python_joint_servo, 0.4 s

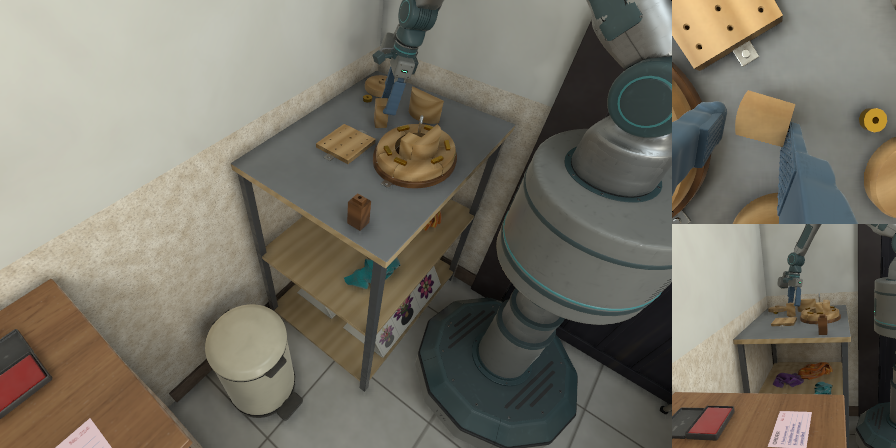R joints 0 48 99 23 28 104, 630 48 65, 12 18 -98, 83 -56 0, 52. Torso joints 251. Base. Camera -133 792 705, 54 -39 -75, -59 -81 0
arm.servo_j([-0.005, 0.831, 1.730, 0.406, 0.482, 1.820])
arm.gripper.move(0.052)
torso.move(0.251)
base.move(0.000, 0.000, 0.000)

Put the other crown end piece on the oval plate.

arm.servo_j([-0.001, 0.833, 1.736, 0.431, 0.473, 1.792])
arm.gripper.move(0.030)
